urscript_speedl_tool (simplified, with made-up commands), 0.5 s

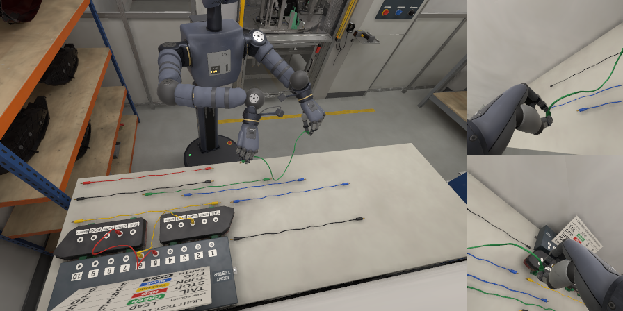R 89 637 473, -14 99 -7, 3 -7 -100, 1, tips 15 35 125, 16 58 127, 7 45 64, -10 43 56, -22 42 52. L 367 638 633, 20 98 -6, -50 16 85, 1, tips 14 -35 124, 16 -58 126, 6 -45 63, -10 -43 57, -22 -42 51. Base. Camera 908, 5 79 61, 100 -6 0

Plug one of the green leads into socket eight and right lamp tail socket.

right: speedl(in_tool([-0.005, 0.001, 0.000, 0.00, 0.00, 0.00]), a=5)
right: rq_move(255)
right: set_thumb([0.000, 0.000, 0.000])
right: set_index([0.000, 0.000, 0.000])
right: set_middle([0.000, 0.000, 0.000])
right: set_ring([0.000, 0.000, 0.000])
right: set_little([0.000, 0.000, 0.000])
left: speedl(in_tool([0.005, -0.001, 0.001, 0.00, 0.00, 0.00]), a=5)
left: rq_move(255)
left: set_thumb([0.000, 0.000, 0.000])
left: set_index([0.000, 0.000, 0.000])
left: set_middle([0.000, 0.000, 0.000])
left: set_ring([0.000, 0.000, 0.000])
left: set_little([0.000, 0.000, 0.000])
set_base([-0.204, 0.022, -0.446])
